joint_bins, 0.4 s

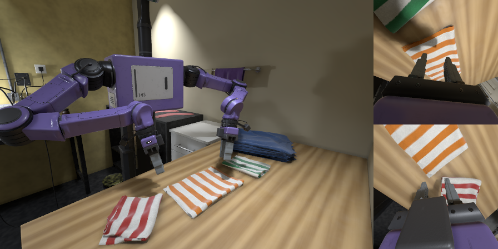R joints 41 53 106 139 -113 -98 44, 359 -95 918, 31 18 -93, 89 -41 21, 44. L joints 62 65 97 124 -88 -77 -39, 431 174 919, 13 -25 -96, 85 -47 24, 44. Torso joints 829. Base. Camera 865 -340 1230, -78 57 -26, 58 81 1

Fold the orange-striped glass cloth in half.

146 70 121 92 172 70 219 120 140 100 129 95 154 85 90 119 127 128 128 128
